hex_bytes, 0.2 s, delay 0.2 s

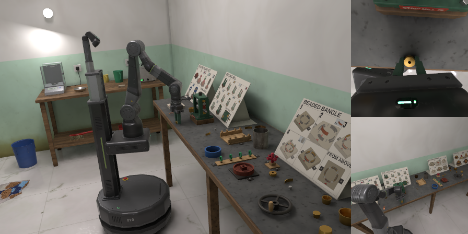R -37 672 1921, 0 100 0, 39 0 -92, 28. Base. Camera 688, -2 32 95, 100 8 0

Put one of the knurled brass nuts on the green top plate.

8237F15CA7B684B7C8FCD800800800
